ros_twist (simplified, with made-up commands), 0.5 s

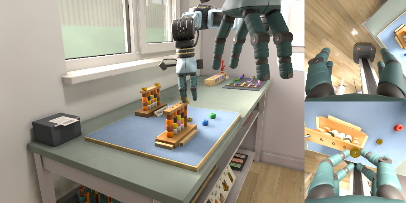R 392 -193 143, -8 4 -100, -44 -90 0, 20, tips 19 -18 131, 19 18 131, -19 10 128, -19 -10 129. L 446 185 289, 0 0 -100, 0 -100 0, 112, tips 19 66 131, 19 -66 131, -19 -66 131, -19 66 131. Base. Camera 684 526 337, -21 -94 -26, -97 23 -4

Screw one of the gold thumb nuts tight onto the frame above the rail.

right_twist: {linear: {x: 0.031, y: 0.014, z: -0.001}, angular: {x: 0.00, y: 0.00, z: -2.02}}
right_gripper: {position: 0.005}
right_thumb: {thumb_x: 0.000, thumb_y: 0.000, thumb_z: 0.000}
right_index: {index_x: 0.000, index_y: 0.000, index_z: 0.000}
right_middle: {middle_x: 0.000, middle_y: 0.000, middle_z: 0.000}
right_ring: {ring_x: 0.000, ring_y: 0.000, ring_z: 0.000}
left_twist: {linear: {x: 0.000, y: 0.000, z: 0.000}, angular: {x: 0.00, y: 0.00, z: 0.00}}
left_gripper: {position: 0.112}
left_thumb: {thumb_x: 0.000, thumb_y: 0.000, thumb_z: 0.000}
left_index: {index_x: 0.000, index_y: 0.000, index_z: 0.000}
left_middle: {middle_x: 0.000, middle_y: 0.000, middle_z: 0.000}
left_ring: {ring_x: 0.000, ring_y: 0.000, ring_z: 0.000}
cmd_vel: {linear: {x: 0.000, y: 0.000}, angular: {z: 0.000}}
